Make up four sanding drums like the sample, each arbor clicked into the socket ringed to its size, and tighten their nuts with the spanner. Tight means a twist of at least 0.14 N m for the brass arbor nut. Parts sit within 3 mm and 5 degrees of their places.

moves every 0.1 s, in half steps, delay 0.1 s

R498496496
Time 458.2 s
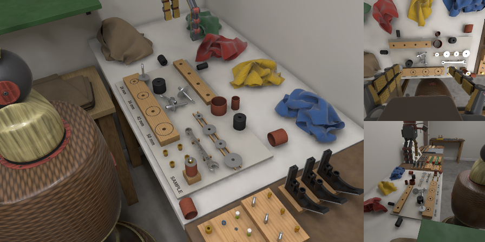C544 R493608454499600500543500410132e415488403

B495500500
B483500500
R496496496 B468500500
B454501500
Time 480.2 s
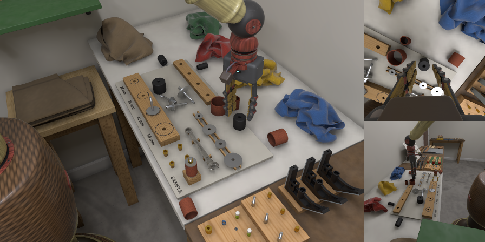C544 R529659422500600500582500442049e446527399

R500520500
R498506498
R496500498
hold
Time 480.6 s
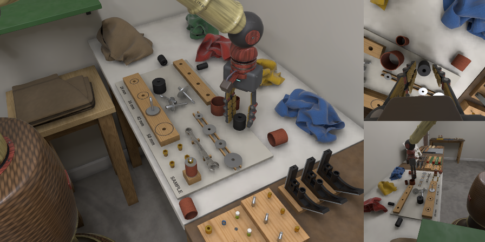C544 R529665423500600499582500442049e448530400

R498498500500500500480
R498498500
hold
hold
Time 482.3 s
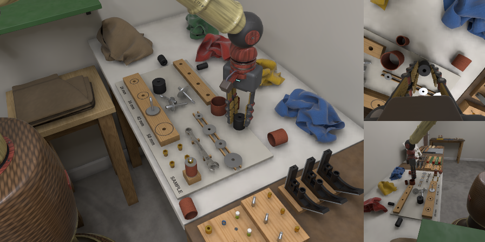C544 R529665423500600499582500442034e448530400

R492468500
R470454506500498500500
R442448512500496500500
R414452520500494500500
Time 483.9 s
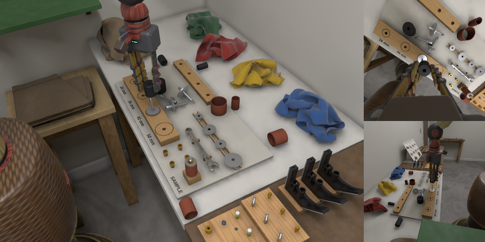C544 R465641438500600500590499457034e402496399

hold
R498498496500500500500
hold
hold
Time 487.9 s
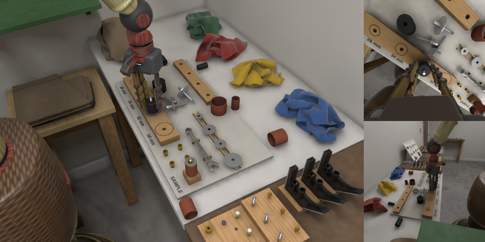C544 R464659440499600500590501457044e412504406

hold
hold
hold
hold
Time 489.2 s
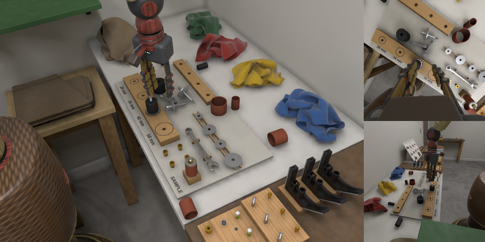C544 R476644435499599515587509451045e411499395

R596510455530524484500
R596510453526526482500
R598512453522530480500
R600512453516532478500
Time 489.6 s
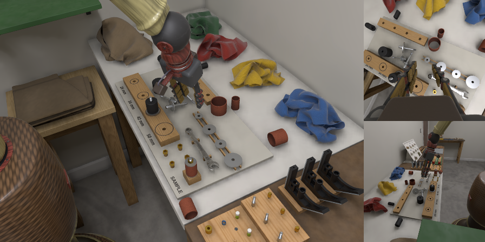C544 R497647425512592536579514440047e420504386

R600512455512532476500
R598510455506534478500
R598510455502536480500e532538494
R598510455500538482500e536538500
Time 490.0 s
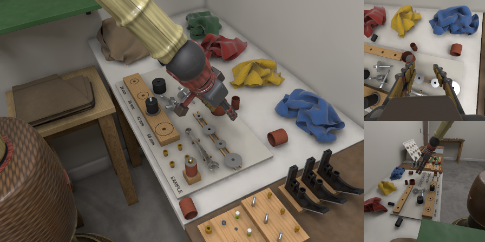C544 R519651415534585539564509424054e426512381

R594514455496538484500e540540504
R584518460494534488500
R570522468494528492500
R540524482496518496500
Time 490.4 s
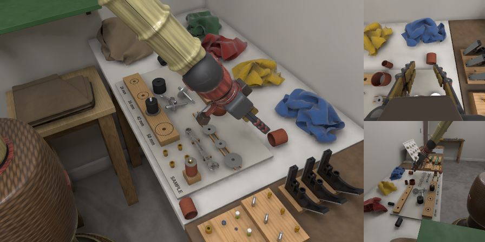C544 R541655405553581525541502409054e435521381

R512524494
R496514502
hold
R496496504500500498500
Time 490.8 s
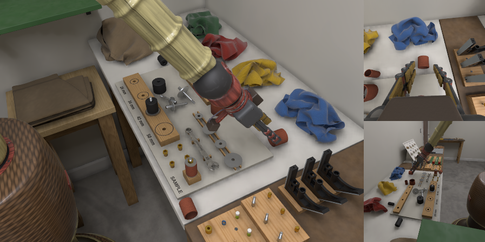C544 R545660403555581521536500407054e437524382

hold
hold
hold
hold
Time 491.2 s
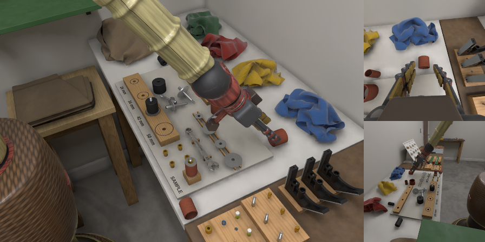C544 R545660403555581521536500407054e436525382

hold
R496496502
hold
R496498502
hold
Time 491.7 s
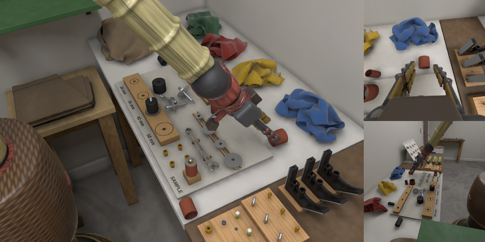C544 R545660404555581521536500407054e436525382

hold
hold
R496496500
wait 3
R500504502
R504514504
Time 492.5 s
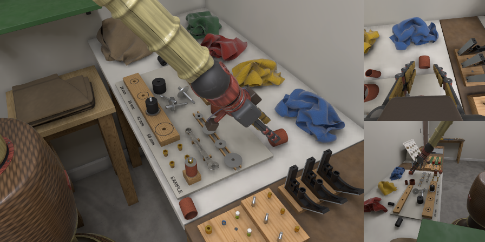C544 R545660404555581521536500407054e436525382

R512524506
R518530508
R518528508
R514524506
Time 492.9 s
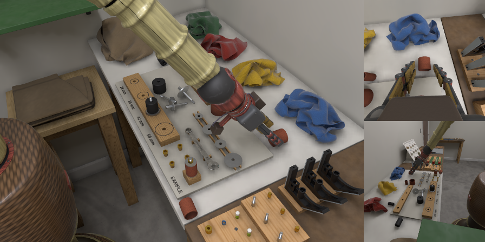C544 R548667405555581521536500407054e441531383

R510514504
R504508504
hold
R498498500
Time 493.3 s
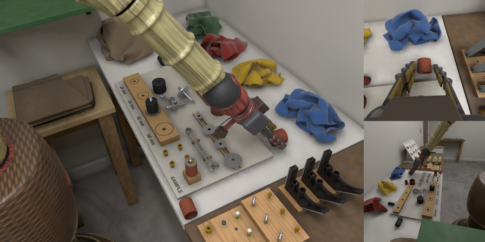C544 R550670406555581521536500407054e442534384

hold
hold
R496498500500500500484
hold
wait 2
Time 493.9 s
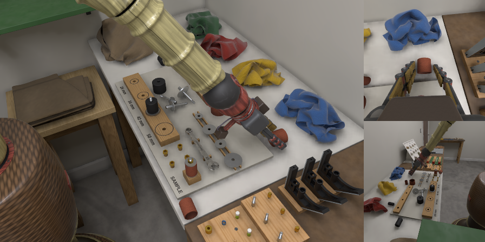C544 R550670406555581521536500407054e442534384

hold
hold
hold
hold
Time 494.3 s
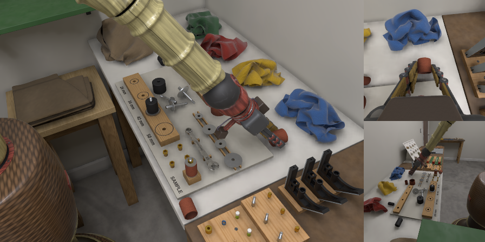C544 R550670406555581521536500407040e442534384

R498482502500500500497
R494468504502498500500
R472454512510490506500
R444454522520482516500
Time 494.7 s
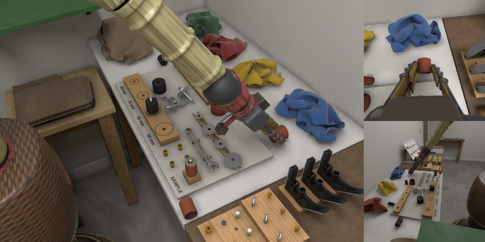C544 R548665407553581525538504408040e441529383

R422458534526474526500
R408472539528470536500
R402476541524468544500
R402476541516468548500
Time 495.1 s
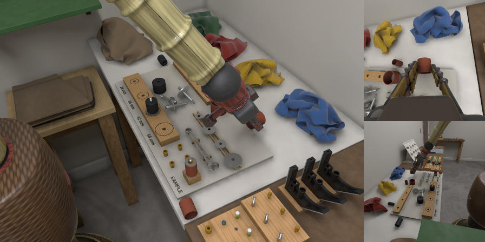C544 R531657415526583549551531420040e442521378

R402476539506472552500
R402476537498474556500
R406474535490476556500
R408476535482478554500
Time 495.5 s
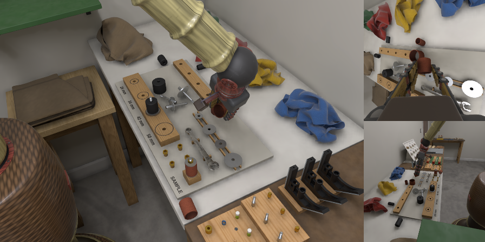C544 R511653423484585550550550429040e444521382

R412476534474480550500
R414476532468482546500
R416474532462484544500
R418476530456486540500
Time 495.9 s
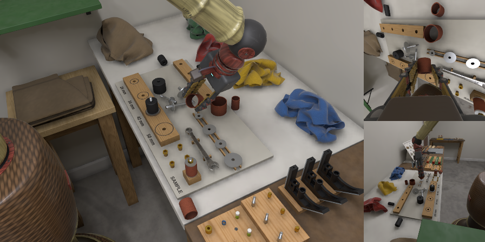C544 R496649429454584530543551425040e446523390

R422476530452488534500
R424478530450490530500
R426480528448490526500
R430482526446490522500
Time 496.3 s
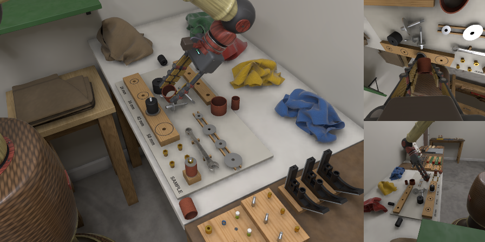C544 R478644436433574493540528413040e446529409

R436486524448492516500
R444490520454494512500
R460502512468496508500
R478510504482498506500
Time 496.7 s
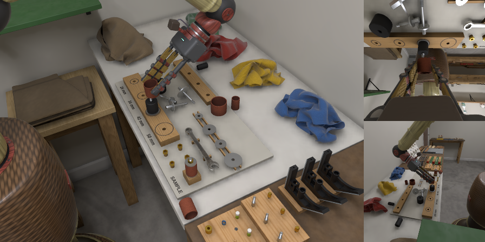C544 R467642440428562469543504410040e444533419

R490508498
hold
hold
hold
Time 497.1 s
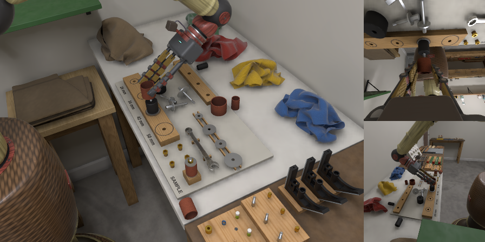C544 R466644440427559465543500410040e444536423

hold
R500498498
R502498496
hold
hold
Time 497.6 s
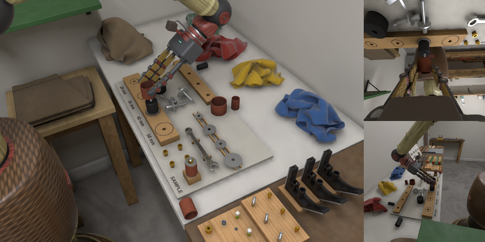C544 R466644441427559465543500410040e445537423

hold
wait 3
R500506498
R500516498
R500522498
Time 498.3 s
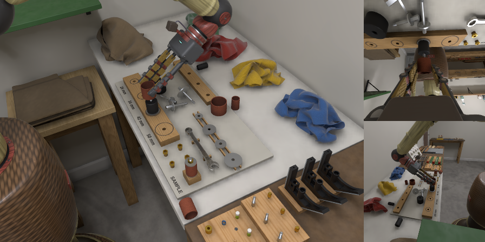C544 R466645440427559465543500410040e445537423

R500520498500500498500
R500516498
R498510498
R498504496
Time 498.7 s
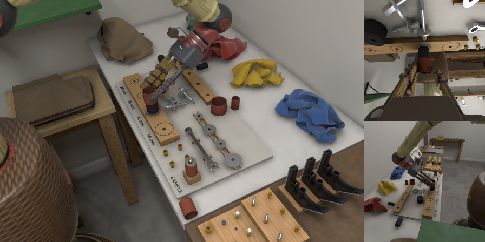C544 R466650441427559465543500410040e446540424

hold
hold
hold
hold
R500504498
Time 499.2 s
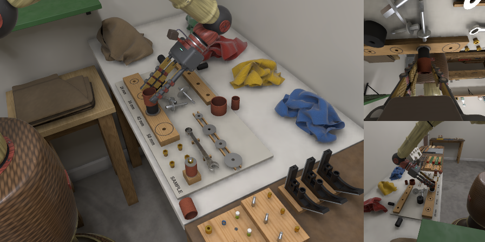C544 R466650441427559465543500410040e446540424

R500512498
R498520498
R498522498
R498524498
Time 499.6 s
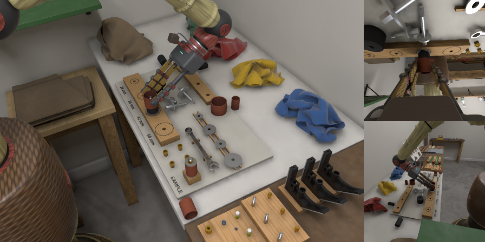C544 R466655441427559465543500410040e448543425

R500522498
R500518496
R498510496
R498504496
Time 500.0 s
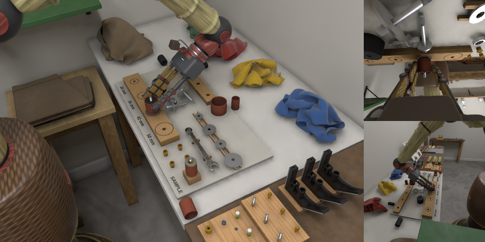C544 R466659441427559465543500410040e449546425

R498498498500500500512
hold
hold
hold
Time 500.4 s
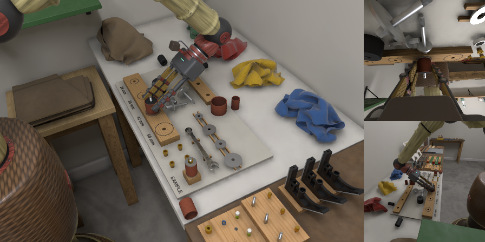C544 R466659441427559465543500410040e449546425

hold
hold
hold
hold
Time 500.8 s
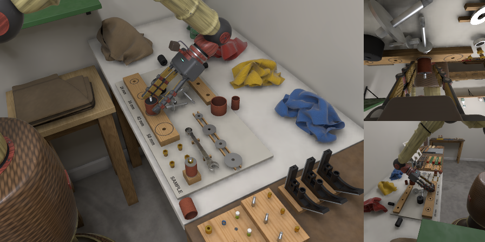C544 R466659441427559465543500410052e449546425

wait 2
R508488502
R520480506
R540468510500504496500
R554462510498512490500
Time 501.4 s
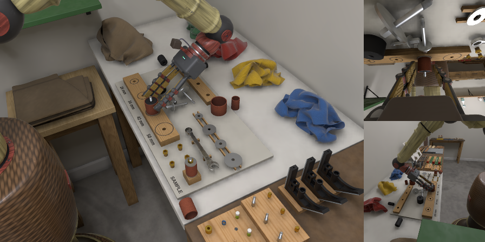C544 R468658442427559465543500410052e449547425

R554472494496526478500
R542490474494538470500
R538500464494544464500
R536504464492544464500
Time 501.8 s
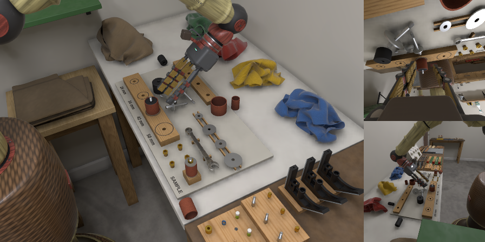C544 R479653441431568476526492404052e450542419

R538506466492544464500
R540510468492544464500
R540510468494544462500
R538510466494544462500
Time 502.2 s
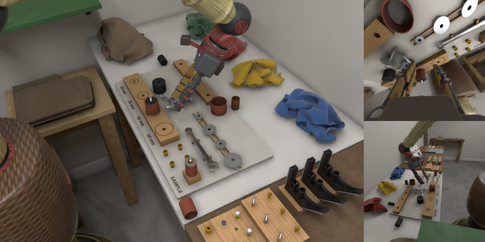C544 R489656433448585493485483402052e446529407

R538508464492542464500
R538508466492542464500
R540508468492544462500
R540508466492544464500
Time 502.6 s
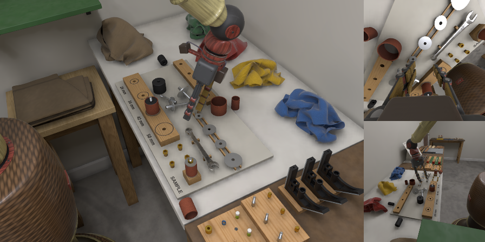C544 R496658427469595500455486412052e442523401

R536508468494540466500
R532508472494536468500
R522504478494526476500
R512500486496516486500
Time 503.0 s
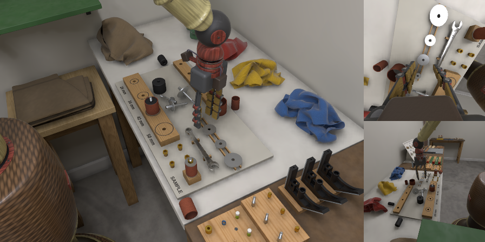C544 R505661421493600501428496430052e437517398

R504498494
R500498498
hold
R498498500500500498500
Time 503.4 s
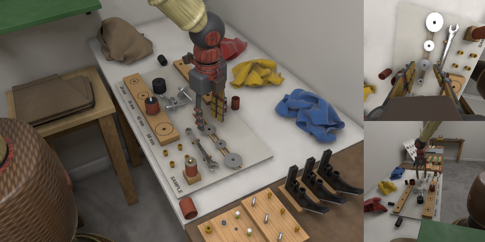C544 R507661419500600500423500436052e435516397

hold
hold
R498496498
hold
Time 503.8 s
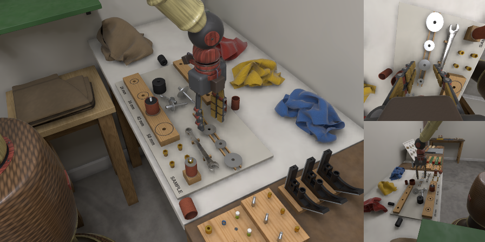C544 R507661419500600500423500436052e435516397

hold
R498504498
R498512498
R496520498500500502500
R498522498
R498518498
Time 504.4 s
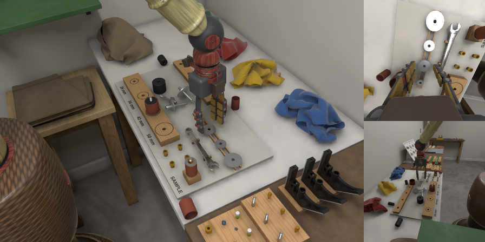C544 R506665419499600500423499436052e437519398

R498512498
hold
R498500500
R498496500500500498482
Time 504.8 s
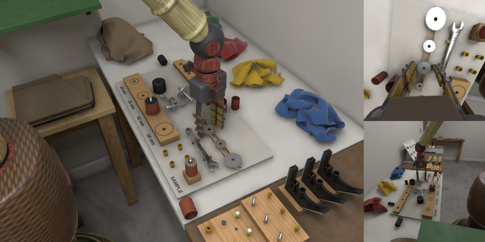C544 R506667419499600500423499436052e438520398

hold
hold
R498498498
hold
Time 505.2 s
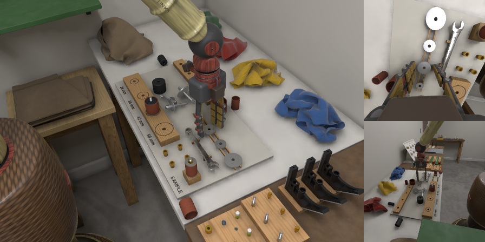C544 R506667419500600500423500436052e438519398

hold
hold
hold
hold
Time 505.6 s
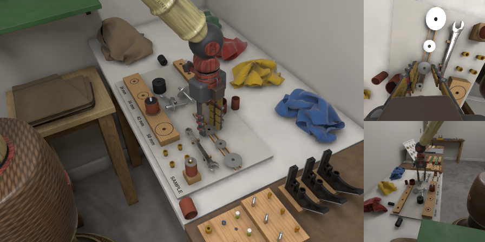C544 R506668419500600500423500436038e438519398

R498496500500500500495
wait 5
R498486498
R496472500500498500500
R480456508500492500500
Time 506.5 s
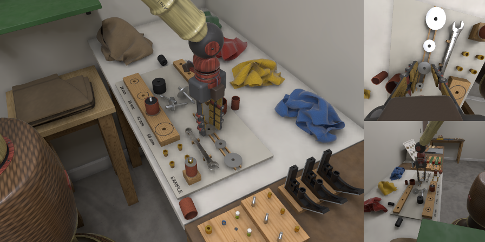C544 R506666419500600500423500436038e437518398

R458448518500484500500
R434450530500474500500
R418458538500466502500
R410464541500464502500
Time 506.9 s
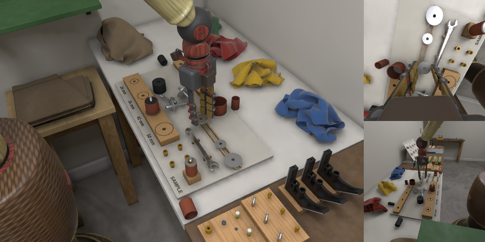C544 R499657422501600500431500428038e429511398

R410464543500464502500
R410464543500464502500e446464514
R410464541500464502500
R418466538500466502500
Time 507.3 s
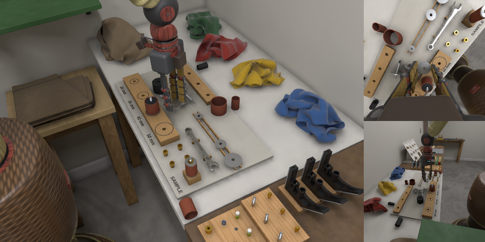C544 R480650432501600499453500412038e415503401

R428474530500470502500
R452488520502480502500
R474504510502490502500
R490506502
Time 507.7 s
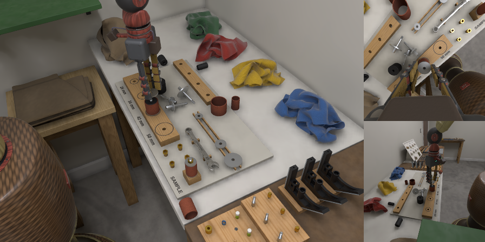C544 R464645439501600500473500404038e405497402

R498502500500498502500
hold
hold
hold
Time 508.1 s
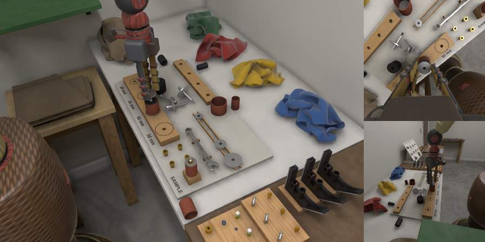C544 R464646439499600500474500403038e405498402

R498496496
hold
R498496494
hold
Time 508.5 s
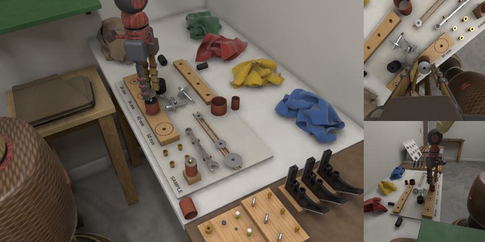C544 R464646439500600500474500403038e405498402

hold
hold
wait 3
R502506498
R502514498
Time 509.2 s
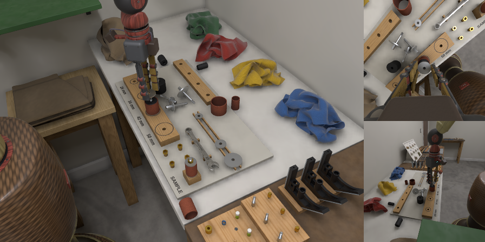C544 R464646439500600500474500403038e405498402

R502518498
R502512500
R500504498
hold
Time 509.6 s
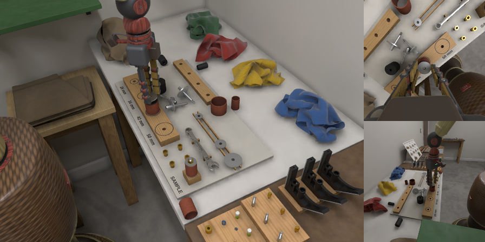C544 R464650439499600500474499403038e407499403

hold
R498502498
R500508498
R500508498
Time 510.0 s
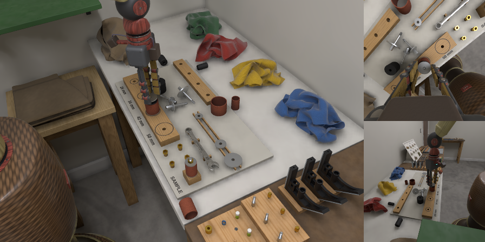C544 R464651439500600500474500403038e408500404

R500506498
hold
R498500498502500500511
hold
